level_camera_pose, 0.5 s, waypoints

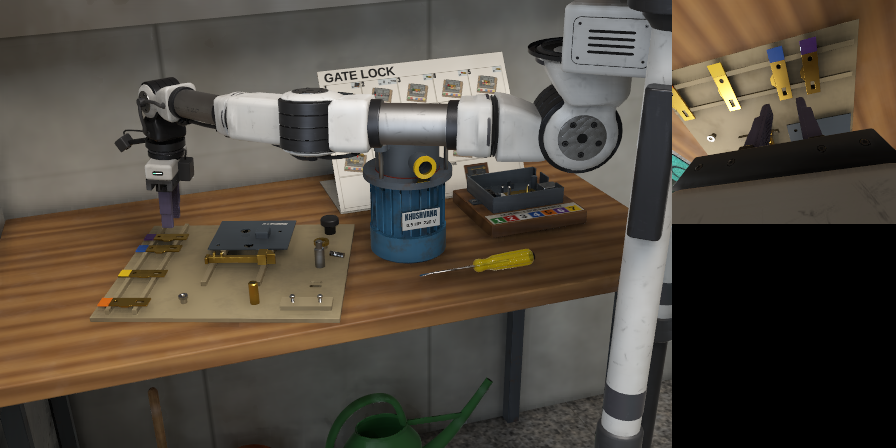R -332 578 1343, -7 100 1, 9 -1 100, 34. Base. Camera 663, -2 41 91, 100 5 0
R417644586493600501509499600034 B500500500

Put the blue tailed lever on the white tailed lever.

R417659586493600501509499600034
